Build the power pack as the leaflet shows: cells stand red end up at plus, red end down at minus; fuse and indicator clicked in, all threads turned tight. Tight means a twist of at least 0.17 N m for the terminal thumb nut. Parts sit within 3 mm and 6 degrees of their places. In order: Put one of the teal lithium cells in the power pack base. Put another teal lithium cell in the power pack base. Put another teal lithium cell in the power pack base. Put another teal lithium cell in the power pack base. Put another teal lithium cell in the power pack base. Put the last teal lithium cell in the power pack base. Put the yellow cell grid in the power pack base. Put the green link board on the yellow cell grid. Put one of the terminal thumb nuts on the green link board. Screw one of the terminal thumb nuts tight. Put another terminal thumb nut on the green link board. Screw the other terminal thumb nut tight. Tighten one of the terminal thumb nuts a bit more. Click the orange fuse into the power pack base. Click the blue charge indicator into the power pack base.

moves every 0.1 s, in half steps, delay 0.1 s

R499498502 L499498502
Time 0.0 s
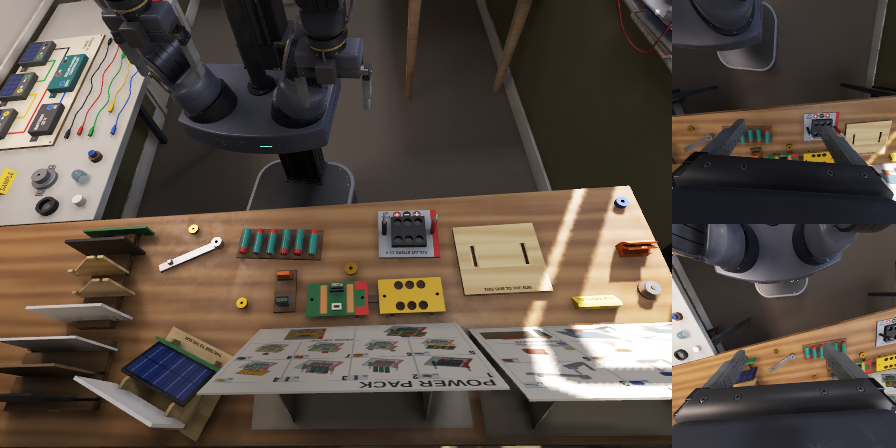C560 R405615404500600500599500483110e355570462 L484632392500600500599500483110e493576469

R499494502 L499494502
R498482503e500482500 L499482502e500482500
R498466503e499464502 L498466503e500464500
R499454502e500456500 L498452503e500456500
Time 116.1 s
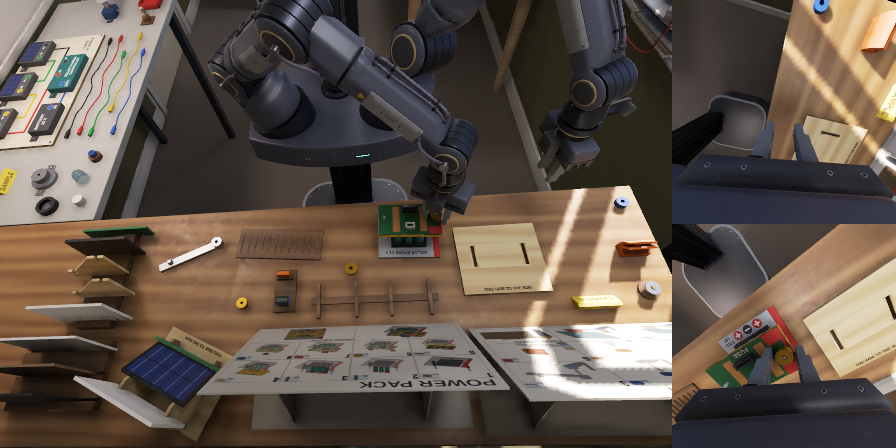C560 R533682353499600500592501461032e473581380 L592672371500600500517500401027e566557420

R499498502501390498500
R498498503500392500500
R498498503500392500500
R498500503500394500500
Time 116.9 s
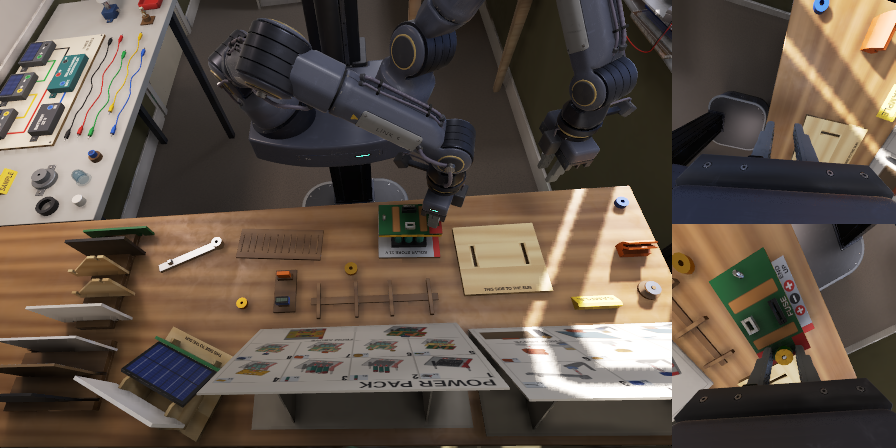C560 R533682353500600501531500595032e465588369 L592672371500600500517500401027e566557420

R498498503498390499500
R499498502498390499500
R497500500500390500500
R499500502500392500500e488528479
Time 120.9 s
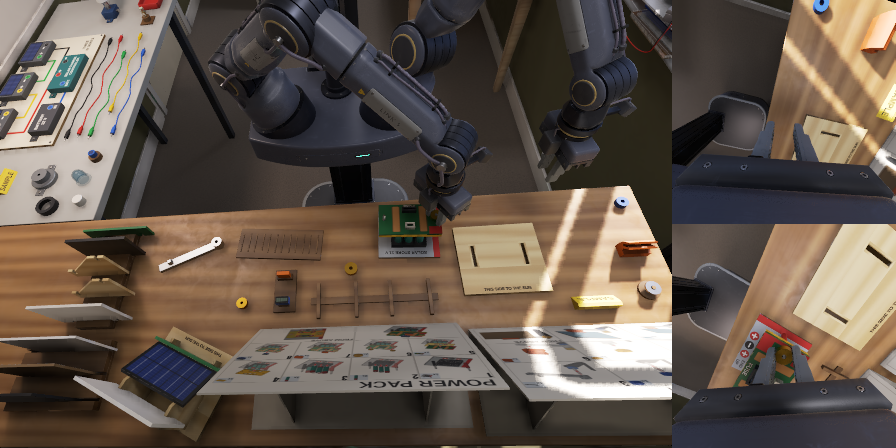C560 R533682353500600500557500418022e476580385 L592672371500600500517500401027e566557420

R498500503500588500500
R498500503500562500500
R499500502500532500500
hold
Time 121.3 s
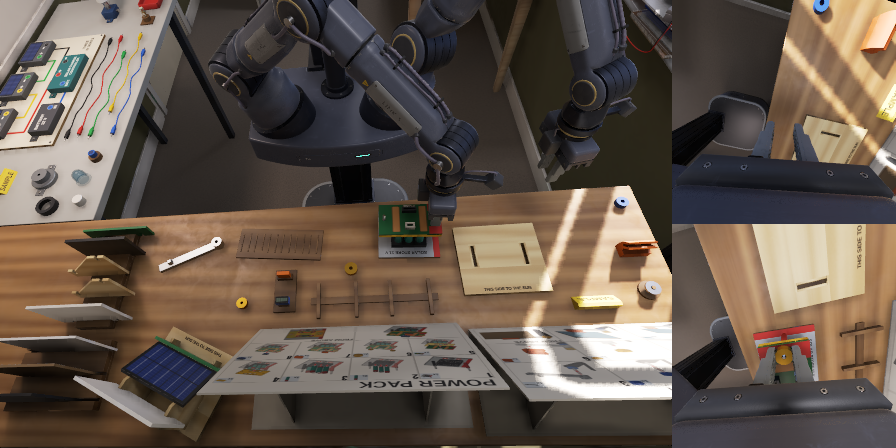C560 R533682353500600500488500401022e480579391 L592672371500600500517500401027e566557420

hold
R499500502499476502510
R497500500499450502500
R498498503500424500500
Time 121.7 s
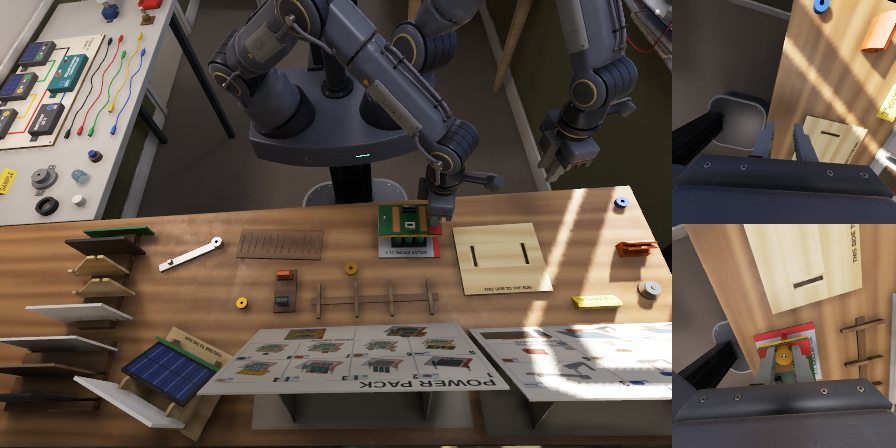C560 R533682353500600500486500401022e480579391 L592672371500600500517500401027e566557420

R498498503500400500500
R499498502500392500500
R497498500500390500500
R497498500500390500500e475512463
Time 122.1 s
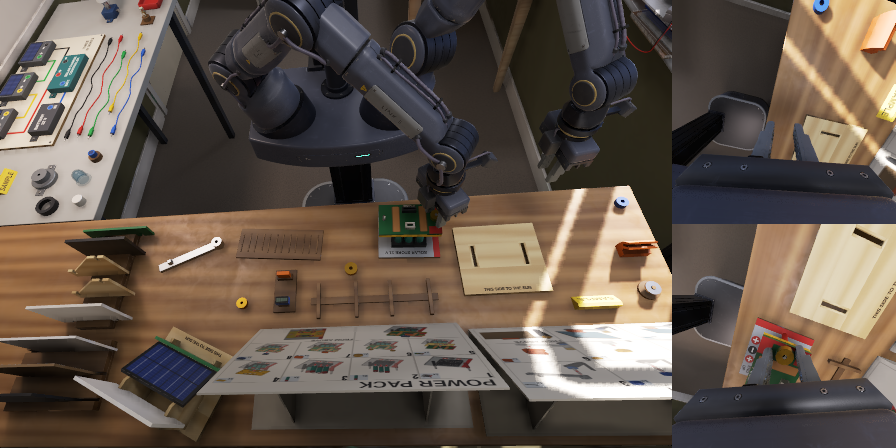C560 R533682353500600500552500415032e477580386 L592672371500600500517500401027e566557420

R499498502501392498500
R499498502501390498500
R499498502500392500500
R498498503500390500500
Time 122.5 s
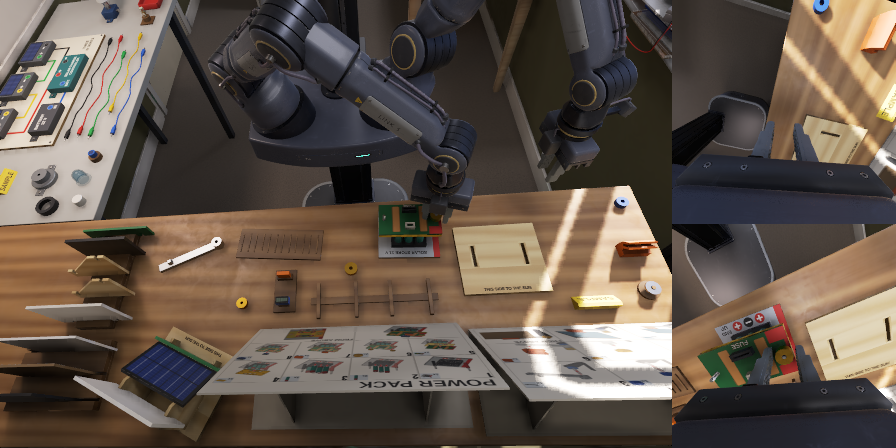C560 R533682353500600500596500470032e471582378 L592672371500600500517500401027e566557420

R498498503500392500500
R496498502500392500500
R499498502500392500500
R499498502500392500500e484524471
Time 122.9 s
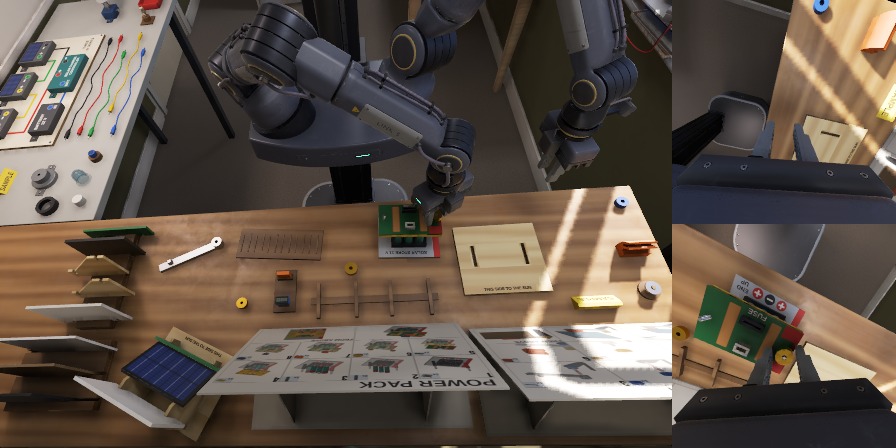C560 R533682353500600500581500559032e467585373 L592672371500600500517500401027e566557420

R499498502500392500500
R497500500500390500500
R499500502500388500500
R498498503500390500500
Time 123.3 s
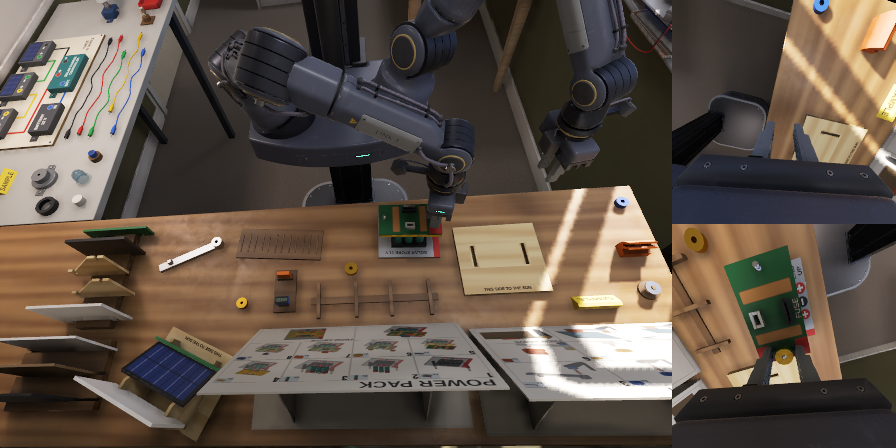C560 R533682353500600500511500599032e464590367 L592672371500600500517500401027e566557420

R498498503501392498500
R496500502500390500500
R499498502500392500500e490528480
R499498502500390500500
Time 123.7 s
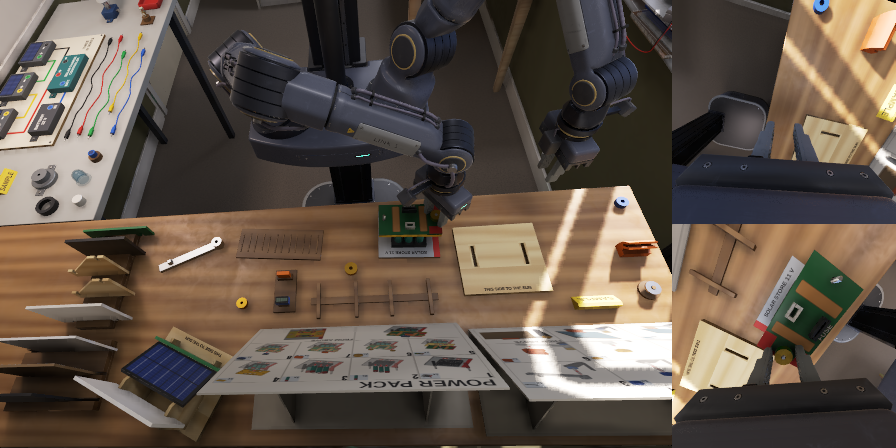C560 R533682353500600500434500575032e461594363 L592672371500600500517500401027e566557420

R499500502501392498500
R499498502501390498500
R498498503500392500500
R498498503498392499500e493524485
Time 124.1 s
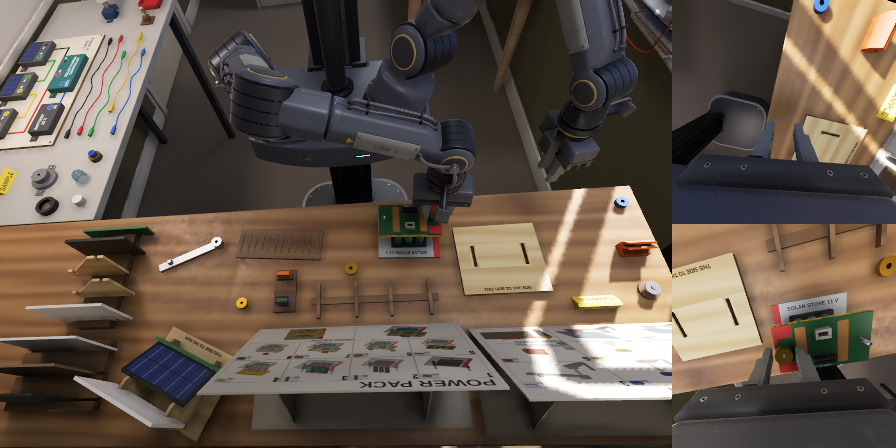C560 R533682353500600501400500502032e459599360 L592672371500600500517500401027e566558420

R499498502498396499500
R497500500500414500500
R499500502500440500483
R498498503500480500500
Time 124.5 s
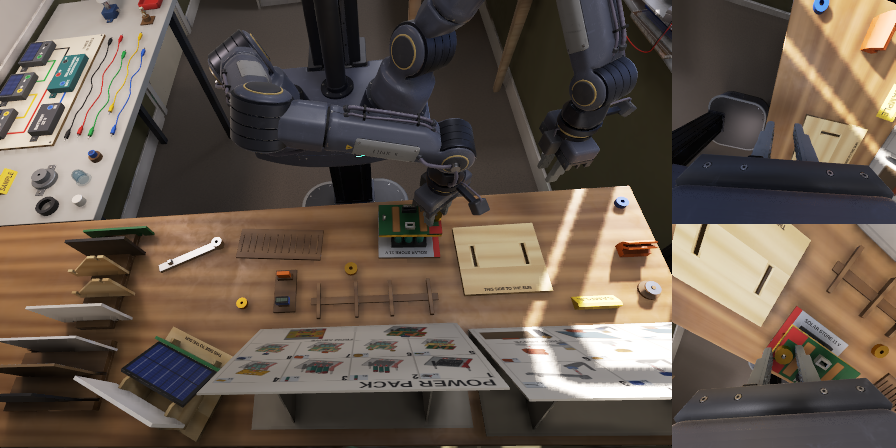C560 R533682353500600500426500433032e458603357 L592672371500600500517500401027e566557420

R496498502500522500500
R497498500500564500500
R499500502500596500500e507488507
R499500502500610500500
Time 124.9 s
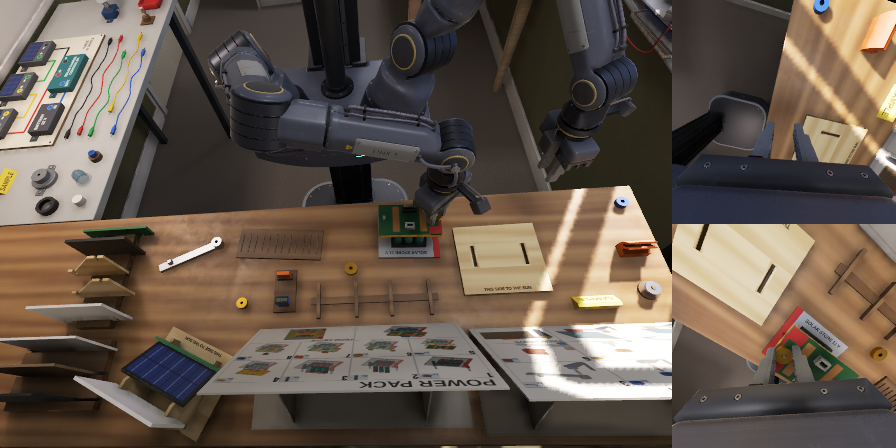C560 R533682353500600500418500442022e458602358 L592672371500600500517500401027e566557420

R497500500500612500500
R497500500499612502490
R497500500499610502500e510482514
R497500500499610502500
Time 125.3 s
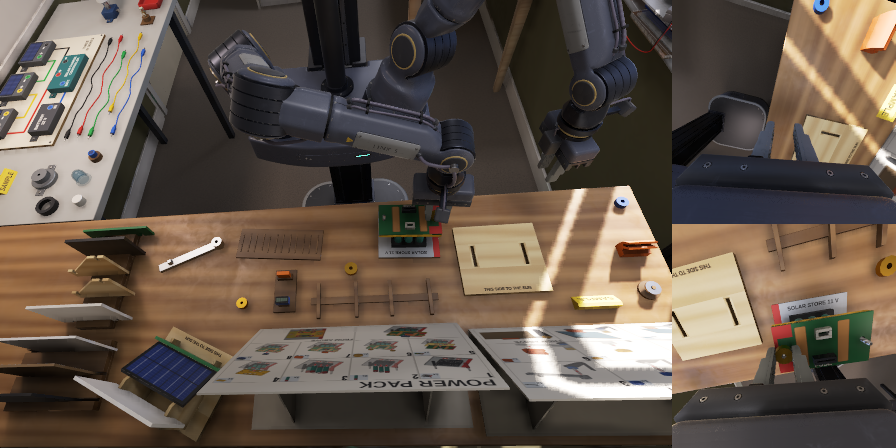C560 R533682353500600500402500522022e459598360 L592672371500600500517500401027e566557420

R496500502499612502500
R496500502499608502500
R496500502499612502500e513482516
R496500502499612502500
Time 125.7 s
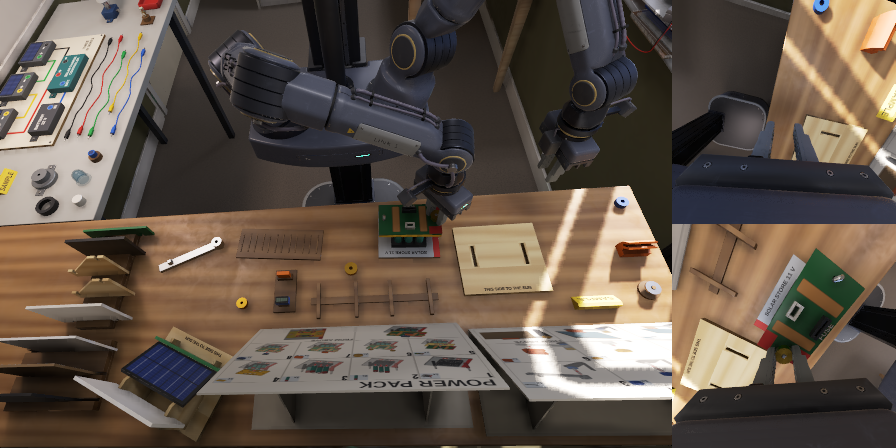C560 R533682353500600500451500587022e462593364 L592672371500600500517500401027e566557420

R496500502500610503500
R496500502500610503500
R496500502499610502500
R495500504500610500500
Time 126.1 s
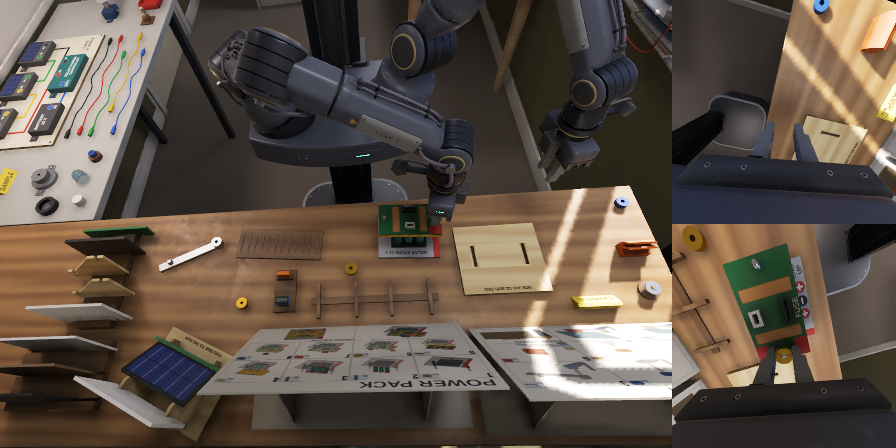C560 R533682353500600500532500595022e465589368 L592672371500600500517500401027e566557420

R495500504500610500500
R495500504500610503500e517488522
R497500505502610501500
R497500505500610500500
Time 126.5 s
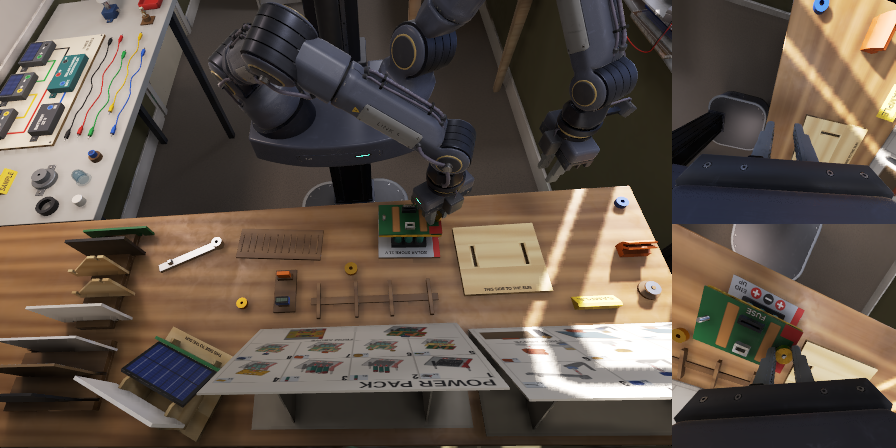C560 R533682353500600500592500538022e468584374 L592672371500600500517500401027e566557420

R497500505499608502500
R497500505499610502500
R498500503500612500500
R498500503502610501500
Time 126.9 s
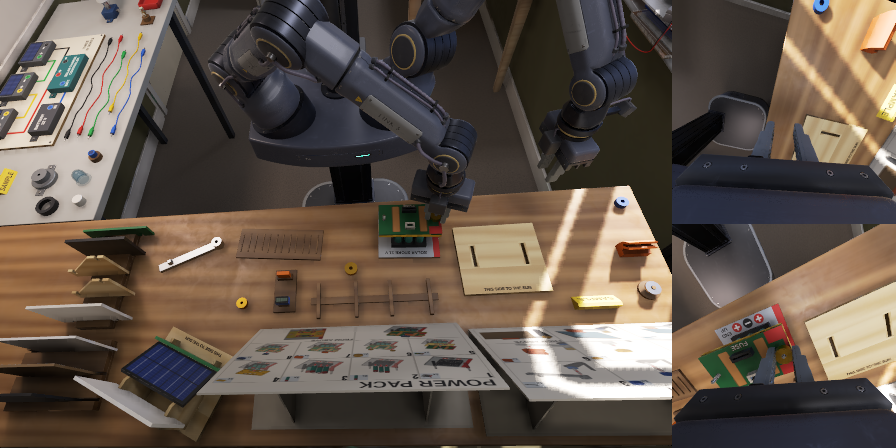C560 R533682353500600500594500467022e473581380 L592672371500600500517500401027e566557420

R498500503502612501500e523496526
R498500503499608502500
R498500503499604502500
R498500503500588500500
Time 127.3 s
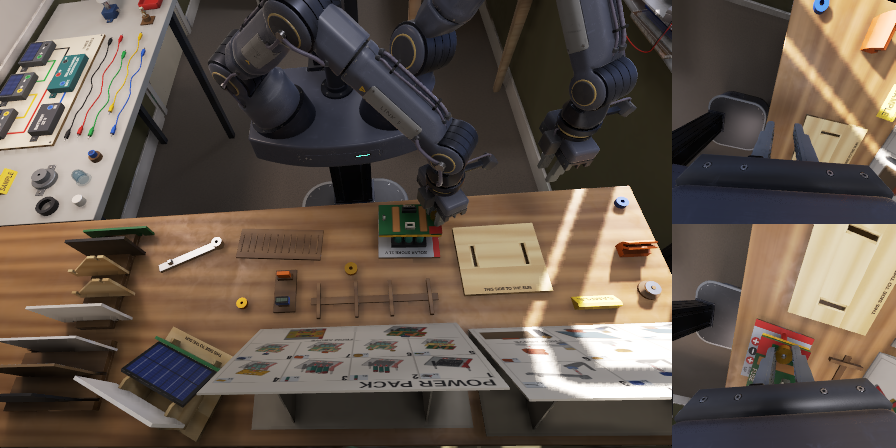C560 R533682353500600500529500404022e477579387 L592672371500600500517500401027e566557420

R498500503500564500500
R499500502500532500500
R499500502500510500500
hold
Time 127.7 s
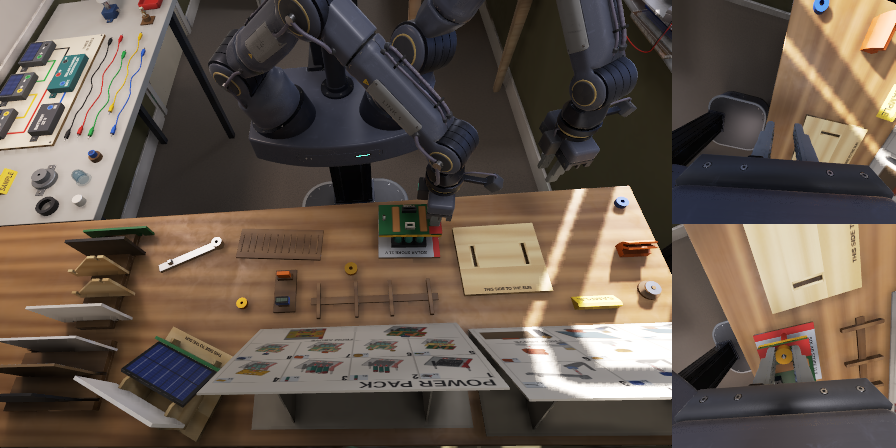C560 R533682353500600500480500402022e481579391 L592672371500600500517500401027e566557420

hold
R499500502500500500512
hold
hold
hold
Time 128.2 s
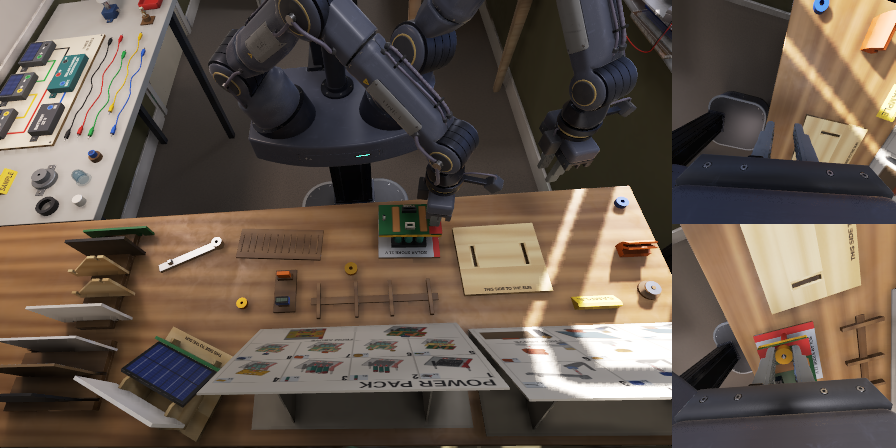C560 R533682353500600500479500402029e481579391 L592672371500600500517500401027e566557420

R498496503
R498488503
R493476500500498500500
R487464498500496500500
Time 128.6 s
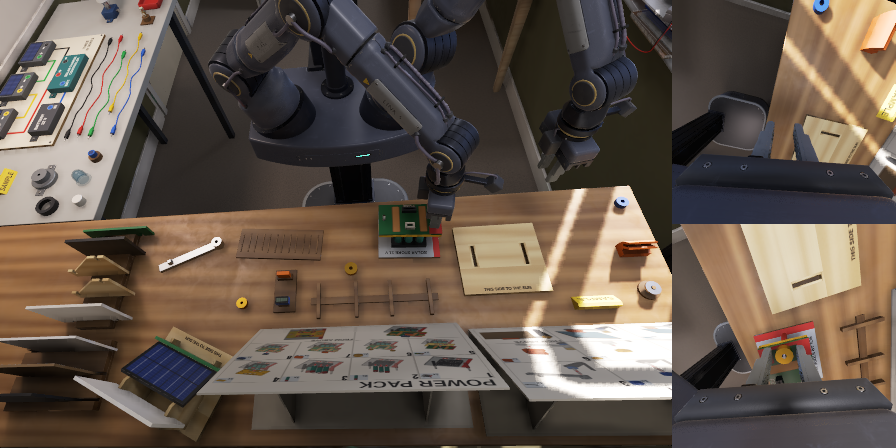C560 R533682353500600500479500402034e481579391 L592672371500600500517500401027e566557420

R469456492500490500503e466474496
R444454485500482500500e448466490
R419460476500472500500e435464488
R398472471500462500500e424464483
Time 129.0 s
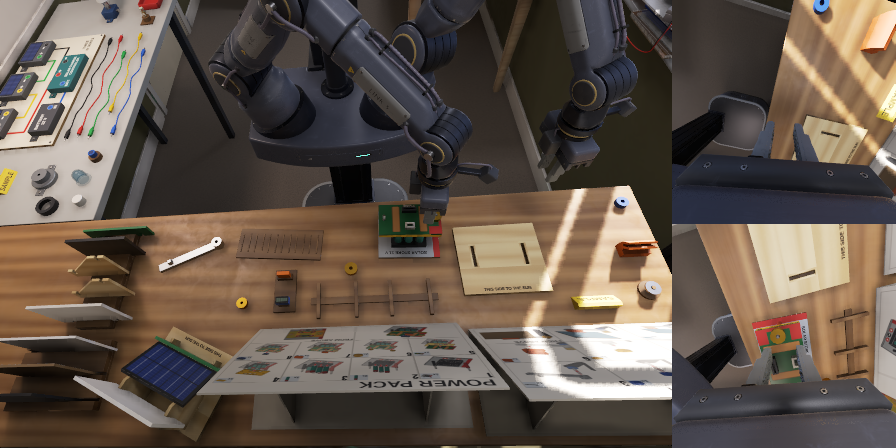C560 R528674352500600500485500401034e473573391 L592672371500600500517500401027e566557420

R387486469500456500500e419470476
R381494464500452500500e414478476
R378502464500450500500e416486477
R381506467500448500500e419490479
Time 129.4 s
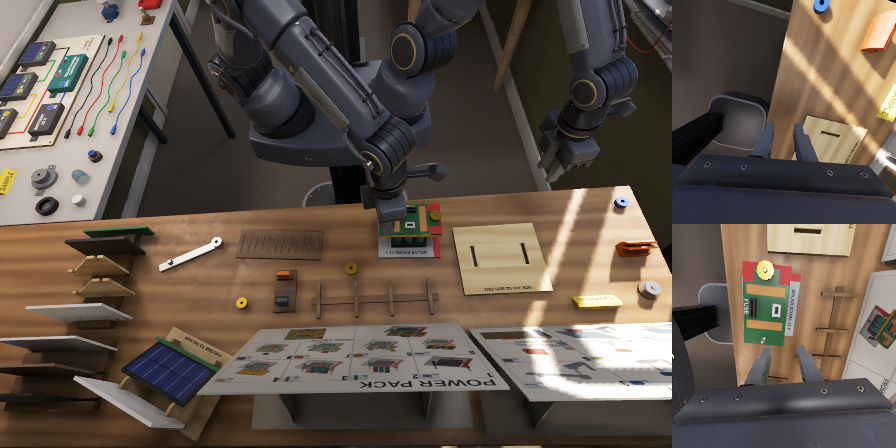C560 R502669343500600500520500402037e454566386 L592672371500600500517500401027e566558420

R378510467499446502500e419496479
R380516468499446502500
R380518468500446500500
R381520467500446500500
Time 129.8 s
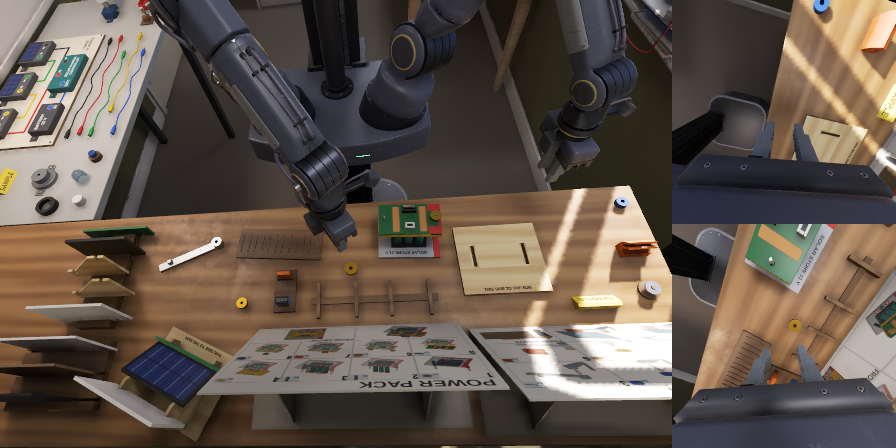C560 R476672336500600500557500418037e436564382 L592672371500600500517500401027e566558420

R384524466500448500500
R385528465502452501500
R386532460500452500500
R393536458500454500500
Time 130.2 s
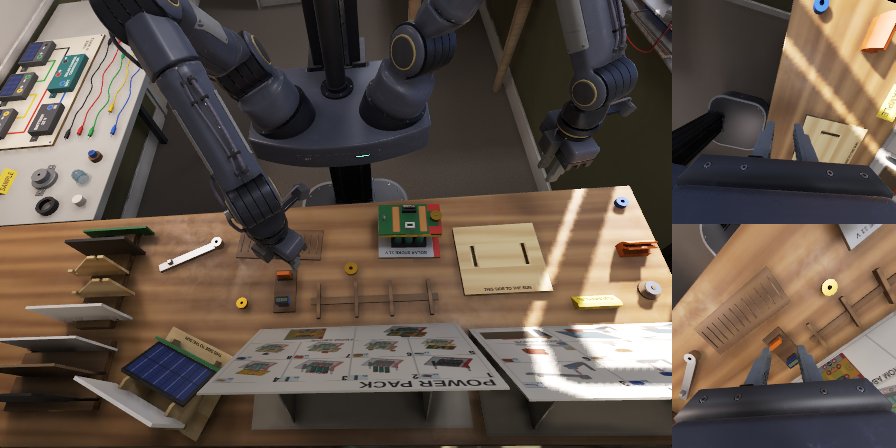C560 R453677329500600500582500442037e420568378 L592672371500600500517500401027e566558420

R400538458499458502500
R413536460499464502500
R433530467500474500500
R456520479500482500500
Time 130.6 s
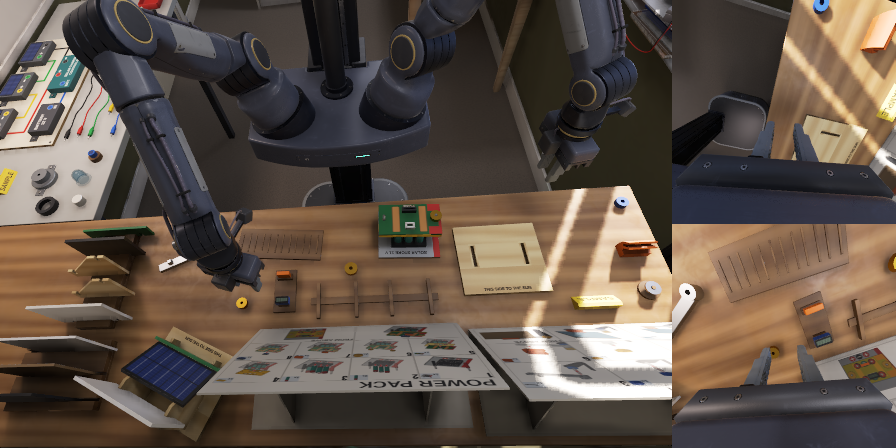C560 R429686318500600500597500474037e409575373 L592672371500600500517500401027e566558420

R478510489497490500500
R491504496
R497500500500500500500
hold
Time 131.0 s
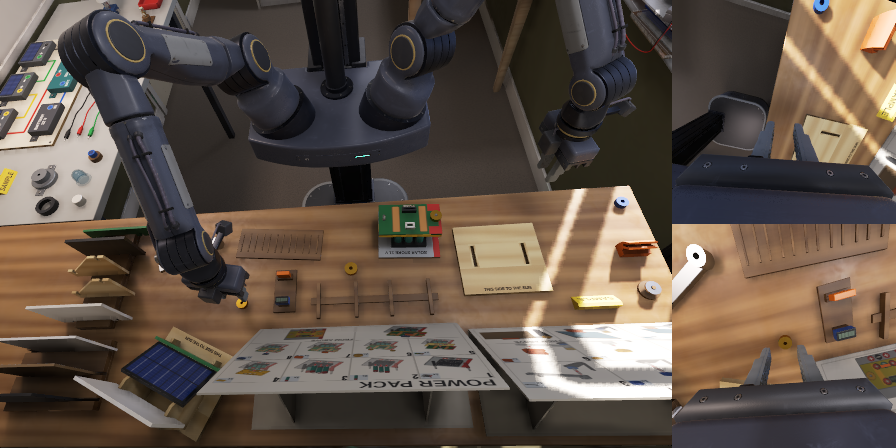C560 R422689314500600500599500483037e405579371 L592672371500600500517500401027e566558420

hold
R502504501
R502512501
R500522500
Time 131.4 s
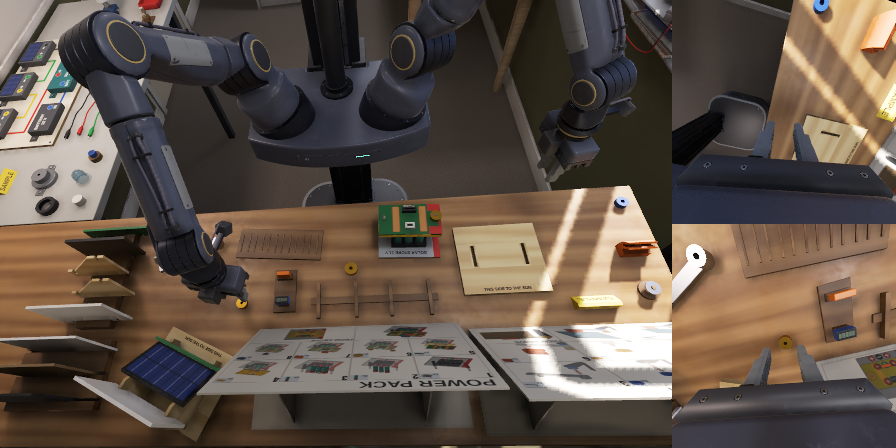C560 R422689314500600500599500483037e405579371 L592672371500600500517500401027e566558420

R498530499
R498534499
R500534500
R500528500
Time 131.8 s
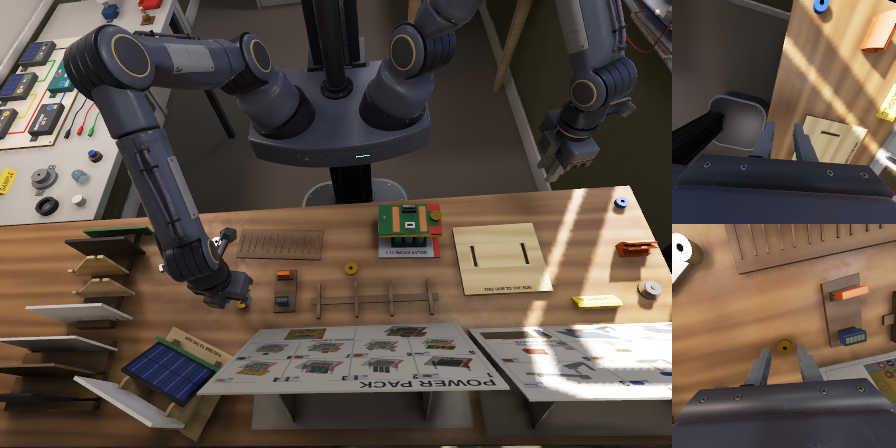C560 R422696314500600500599500483037e406583367 L592672371500600500517500401027e566558420

R499520502
R498512503
R499508502
hold
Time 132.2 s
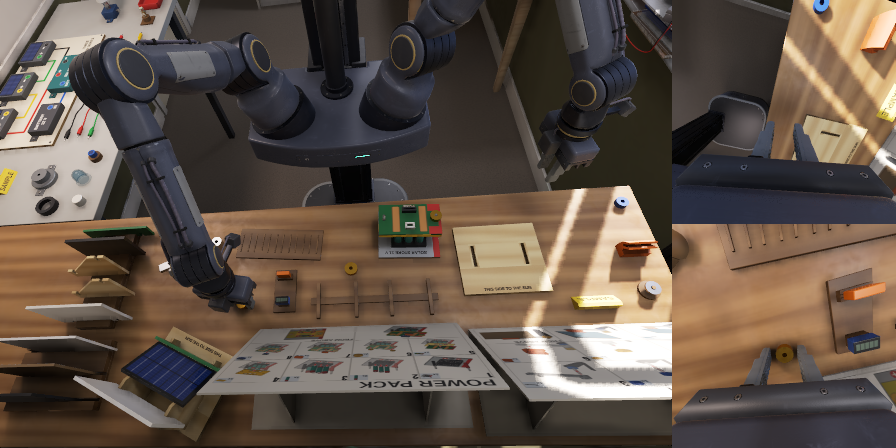C560 R423701314500600500599500483037e406585365 L592672371500600500517500401027e566558420

R499500502
R498498503500500500463
hold
hold
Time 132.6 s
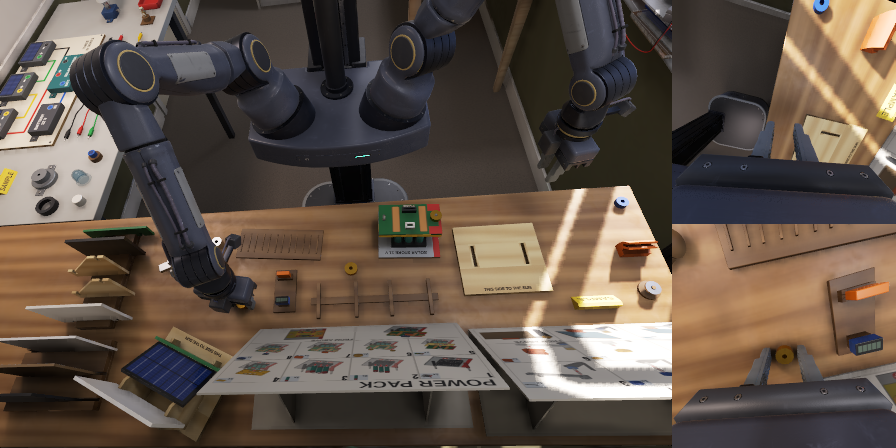C560 R422701314500600500599500483037e406586365 L592672371500600500517500401027e566558420

hold
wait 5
R502498501
hold
R502500501
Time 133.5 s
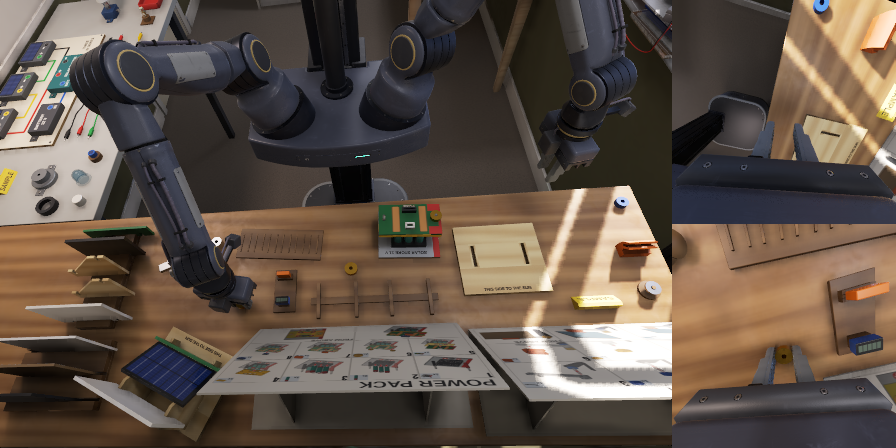C560 R423701314500600500599500483024e406586365 L592672371500600500517500401027e566558420

hold
hold
R499494502
R500484503
R502468504500498500500e491484513
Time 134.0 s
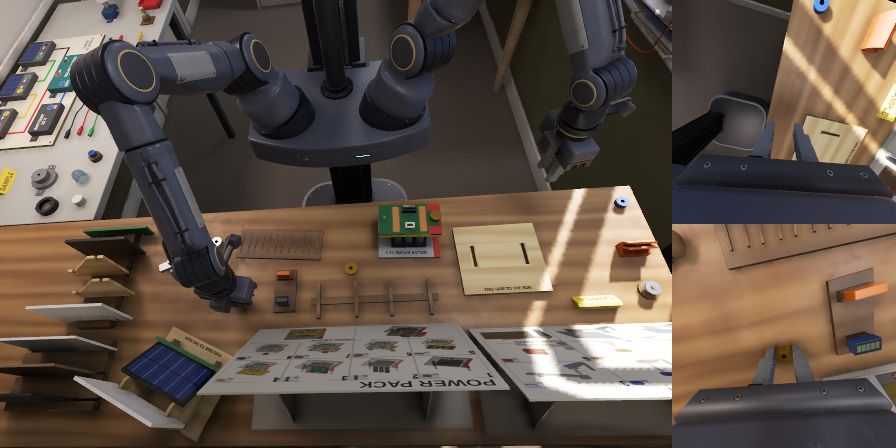C560 R423701314500600500599500483024e406585365 L592672371500600500517500401027e566558420

R507452505500492500500
R520440507500476500500
R538434512500458500500
R552438517500440500500
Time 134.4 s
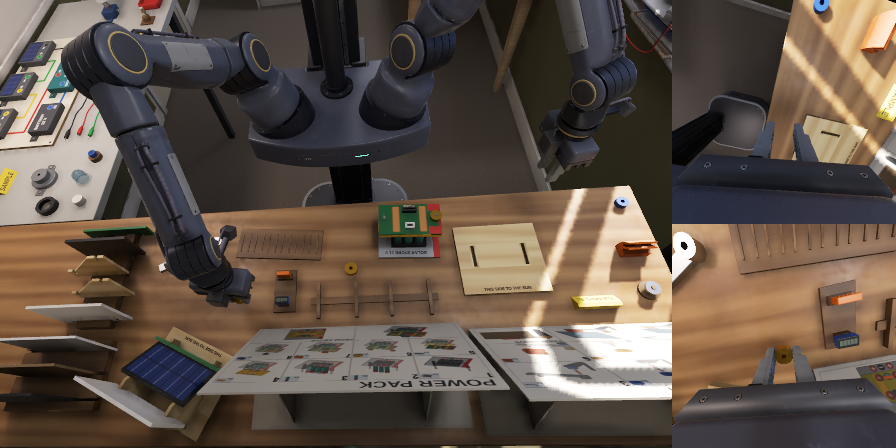C560 R425692314500600500600500492024e405580369 L592672371500600500517500401027e566557420

R562448520500424500500
R567460523500416500500
R567468526501414498500
R563478525501416498500
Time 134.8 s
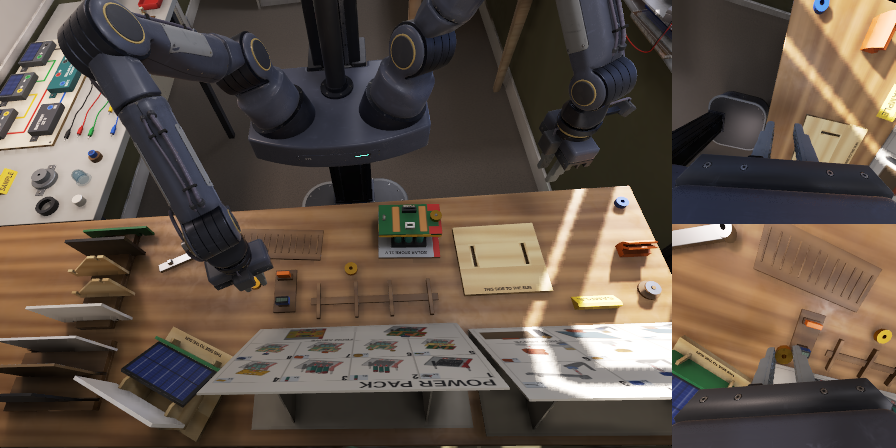C560 R438680318499600500589501545024e407575373 L592672371500600500517500401027e566557420

R562484527500414500500
R561486529500414500500
R561486531500414500500
R558488532501416498500e504510491
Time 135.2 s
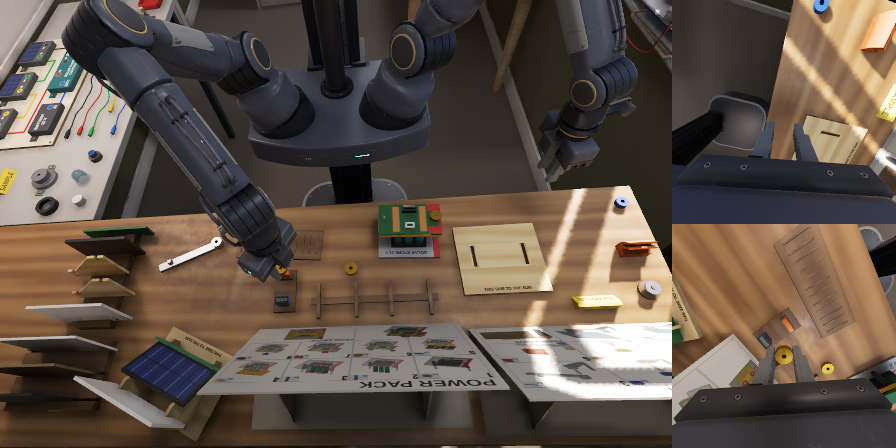C560 R452676324499600500543500590024e409575373 L592672371500600500517500401027e566557420

R562488534501414498500e505512489
R562488537500414500500e511510488
R562486537498416499500
R562486537501414498500
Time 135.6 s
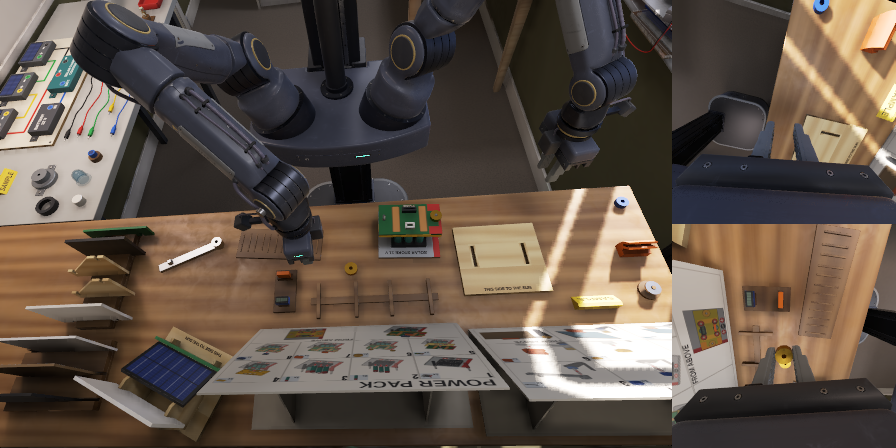C560 R466674331499600500479500598024e411577371 L592672371500600500517500401027e566558420

R563484540500414500500
R566482542498414499500
R564484541501416498500
R566486542500412500500
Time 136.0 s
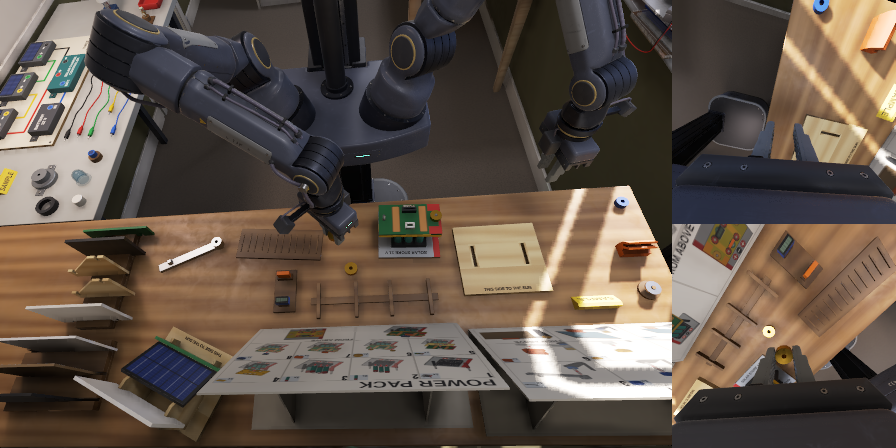C560 R480670339500600500424500565024e415578368 L592672371500600500517500401027e566558420

R567488540500412500500
R564492541500416500500
R563496540501418498500e540528475
R553504533500432497500e536528477
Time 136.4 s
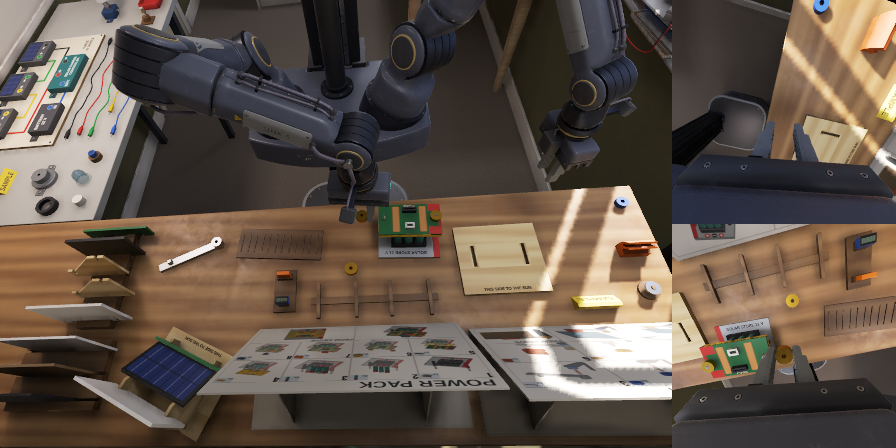C560 R495668348499600500400499504024e424582364 L592672371500600500517500401027e566558420

R541510525498448499500e532524483
R526510516500466500500
R510506510500484500500
R500502503
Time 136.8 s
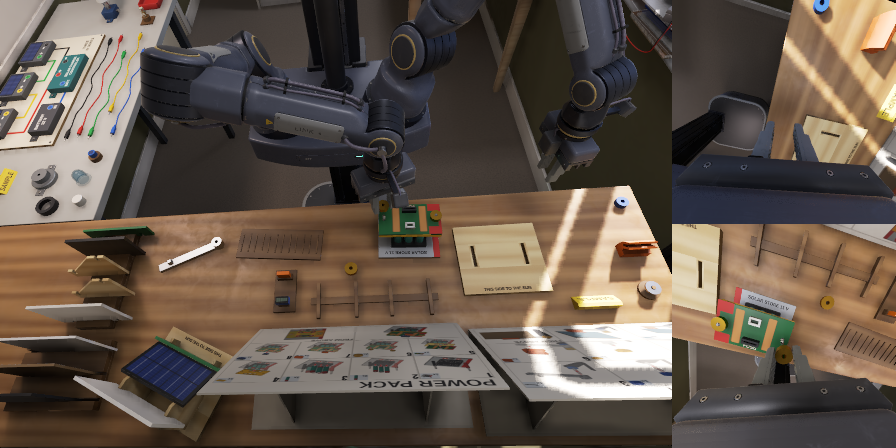C560 R505670354500600500407500464024e431587360 L592672371500600500517500401027e566558420

R499500502500498500500
hold
hold
R498504503
